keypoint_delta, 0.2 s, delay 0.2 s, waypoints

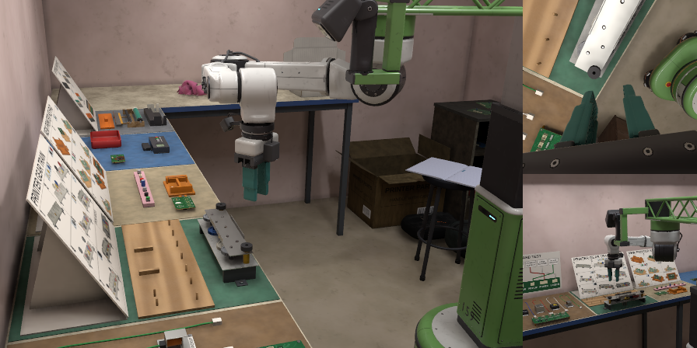R -3 434 1106, 0 100 0, 54 0 84, 34. Base. Camera 626, 1 34 94, 100 -2 0

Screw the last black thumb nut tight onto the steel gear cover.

done
